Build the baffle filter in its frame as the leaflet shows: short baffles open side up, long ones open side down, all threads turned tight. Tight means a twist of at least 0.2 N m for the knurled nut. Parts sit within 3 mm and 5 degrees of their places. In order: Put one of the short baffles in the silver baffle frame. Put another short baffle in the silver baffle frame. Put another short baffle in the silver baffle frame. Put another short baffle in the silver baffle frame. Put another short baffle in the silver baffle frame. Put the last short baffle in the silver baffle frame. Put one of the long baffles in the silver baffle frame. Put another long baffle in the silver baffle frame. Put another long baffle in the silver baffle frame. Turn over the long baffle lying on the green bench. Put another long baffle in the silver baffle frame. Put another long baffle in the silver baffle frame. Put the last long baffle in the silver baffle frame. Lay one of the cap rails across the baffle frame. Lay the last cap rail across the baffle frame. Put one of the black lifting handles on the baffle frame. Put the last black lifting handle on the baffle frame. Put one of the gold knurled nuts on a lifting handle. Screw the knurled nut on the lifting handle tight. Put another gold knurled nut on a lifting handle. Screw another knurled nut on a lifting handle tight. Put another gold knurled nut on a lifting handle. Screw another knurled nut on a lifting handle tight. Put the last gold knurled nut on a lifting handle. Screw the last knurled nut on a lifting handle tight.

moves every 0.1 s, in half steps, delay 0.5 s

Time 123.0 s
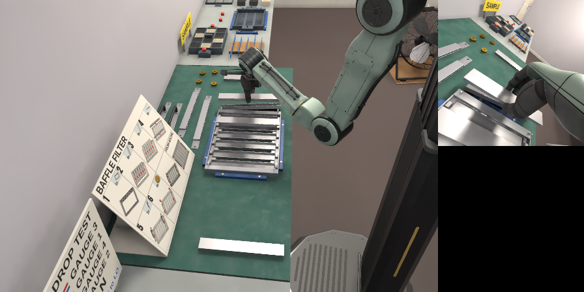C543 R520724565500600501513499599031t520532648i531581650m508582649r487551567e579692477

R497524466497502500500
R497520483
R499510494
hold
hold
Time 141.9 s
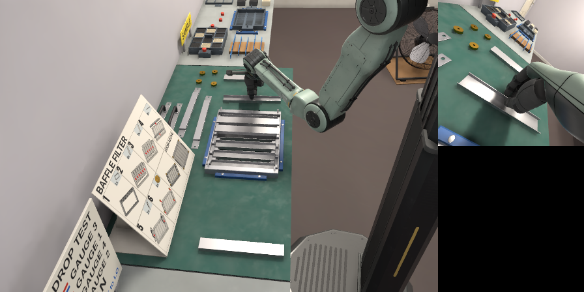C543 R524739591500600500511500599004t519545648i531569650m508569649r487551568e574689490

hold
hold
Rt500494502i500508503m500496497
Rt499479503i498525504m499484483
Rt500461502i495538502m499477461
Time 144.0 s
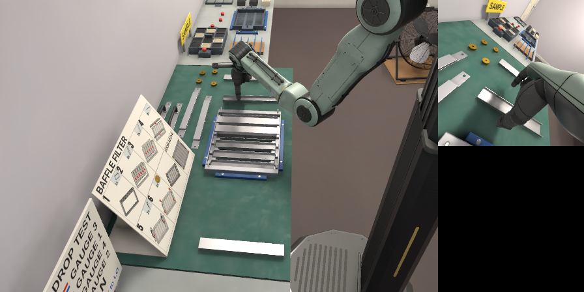C543 R509730590500600500510500599060t520501649i520607650m508553590r487548579e567686494

R500500500t499500500
Rt500502500i500492499m500500498r500500498
Ri500498500m500499500r500500501
Rt500504500m500500501r500500501
Ri500498500m500500501r500500501
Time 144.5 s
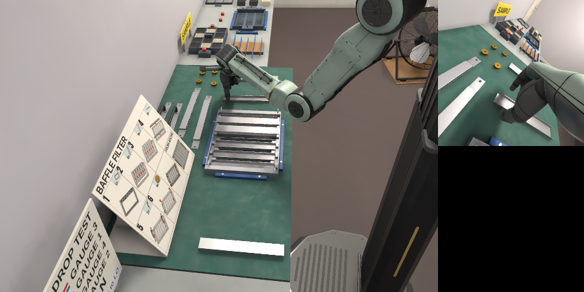C543 R500732589501600500510500599036t520518649i520592650m508553590r487548579e561683497

Rt500501500i500501500
Rt500501500i499501500
hold
hold
hold
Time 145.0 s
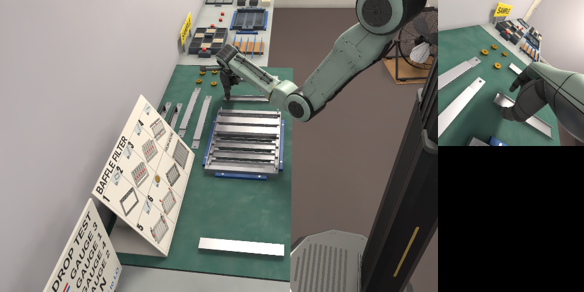C543 R500732589500600500510500599029t520522649i520588650m508552589r487548580e561683497

hold
R500510500
R498520499
R498524499502502501500
R501524498
R501522498
R500518500
R500510500
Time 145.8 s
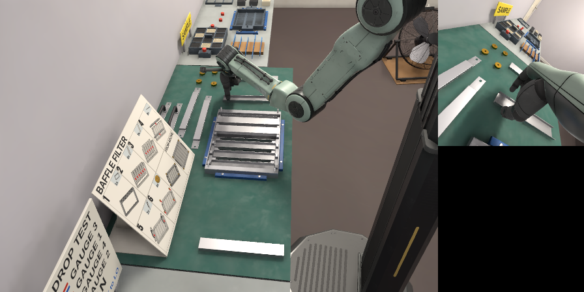C543 R500734589500600500510500599028t520523649i519588650m508552589r487548580e561683497

hold
hold
Rt500502500i500498500
Rt500505500i501495500
Rt500505500
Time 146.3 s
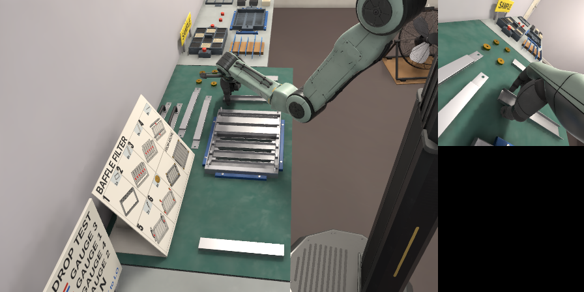C543 R500739589500600500511500599028t520523649i519588650m508552589r487548580e561683496

Rt500505500i500495500
Rt500504500i500495500
R500500500t500504500i500498500
Rt500505500i500501500
Rt500505499i501494499m500500499r500500499
Rt500510497i501487497m500500497r500500497
Rt501514496i502482495m500500496r500500496
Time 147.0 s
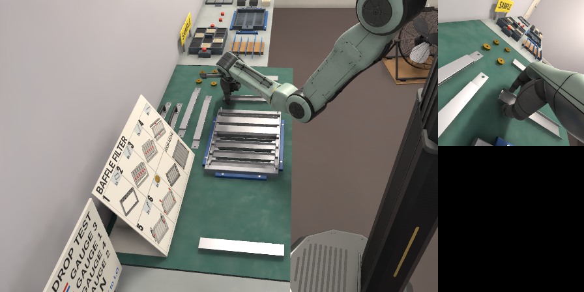C543 R500739589500600501511499599021t520528649i520584650m508552589r487548580e561683496

Ri502484496m500500496
Rt501515496m500500496r500500497
Rm500500496r500500497
Rm500500496r500500497
R499496502499500502500t501515497m500500496r500501497
R490478500501500513500m500500496r500501497
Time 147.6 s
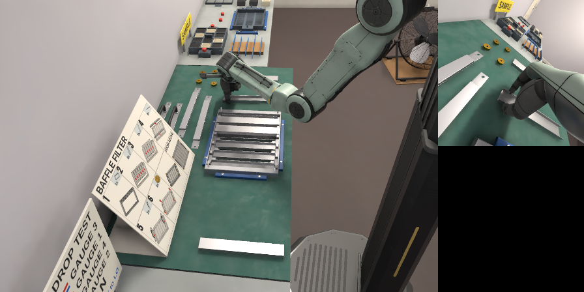C543 R500739589500600501511499599017t520531648i520581650m508552587r487548577e561683496

R479456502503498524500
R476442503504498530500m500501497r500501497
R474436501503500534500
R476436503503500537500
R479436502505500538500m500501499r500502499
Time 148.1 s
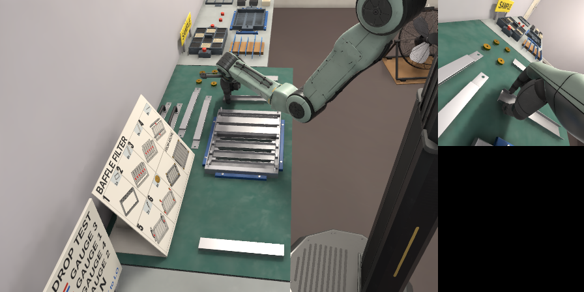C543 R500739589499600500511500599016t520531648i520581650m508553580r487549572e561683496

R479436502504500540500
R479440502503500541500
R470444504504500540500
R460450504504500535500
R455450505502500528500
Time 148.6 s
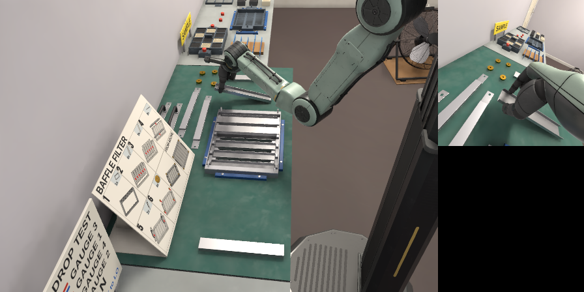C543 R492724589471596503511500599017t519531649i520581650m508553576r487550568e566686494

R452450505502500521500
R452450505502500511500
R460450504
R501458498
R548470495
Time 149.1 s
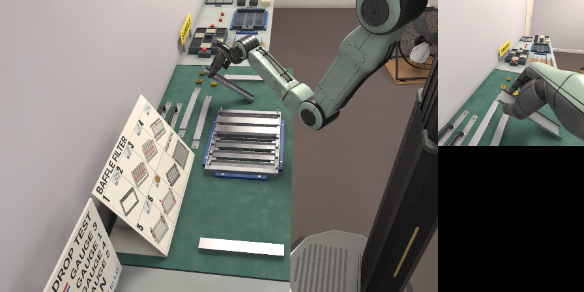C543 R483707590438578507511500599017t519531649i520581650m508554575r487552568e570687492

R572480492499500502500
R575484492
R572492492
R569498493
R572500492
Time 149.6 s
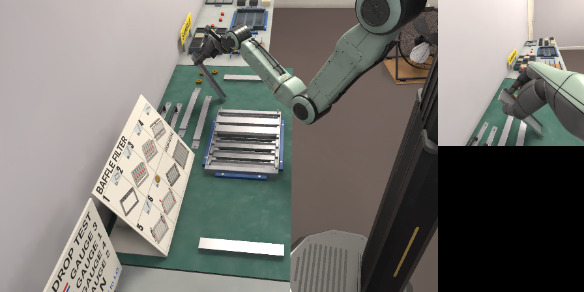C543 R473693591431572508511500599017t519531649i520580650m508554575r487552568e565685495

R573504493
R572510492
R572512492
R569518493
R566522493
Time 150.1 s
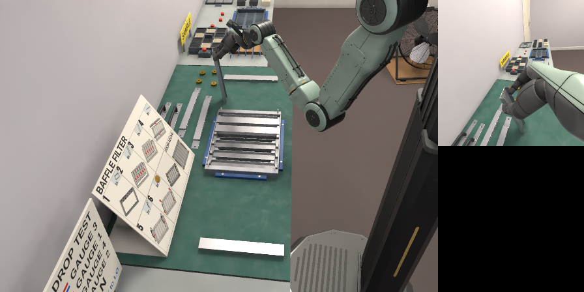C543 R493689589430571508511500599016t520532649i520580650m508554575r487552568e575689490

R566528493
R566532493
R563538494t502513497
R558542495501500498500
R553544494500500493500
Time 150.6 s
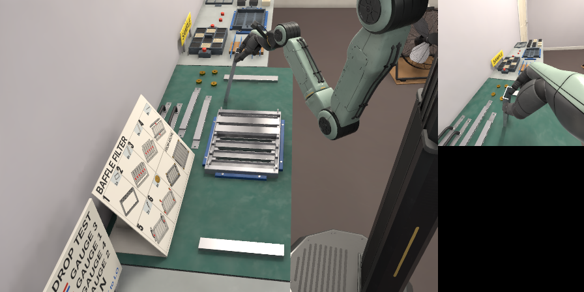C543 R513691587430571508511500599015t520532648i520579650m508554575r487552568e585692483

R551548494499500487500
R545552495499500484500
R541554497497500483500
R537558497497500483500
R535560496499500484500
